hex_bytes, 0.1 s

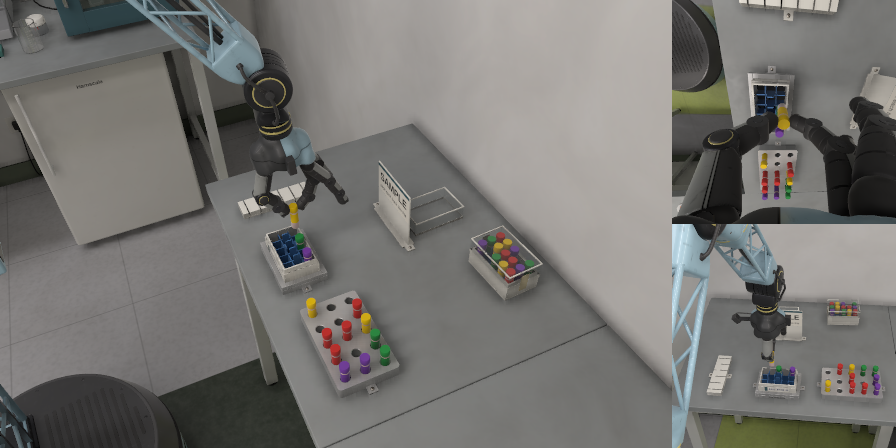R -127 767 884, 6 100 3, 92 -6 40, 13, tips 0 -19 176, 30 94 177, 0 17 178, -30 95 177. Base. Camera 910, -4 68 73, 100 5 0

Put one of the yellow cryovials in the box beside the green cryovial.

8017F687A800800800FFD800800800800800800800800800800800800800800800
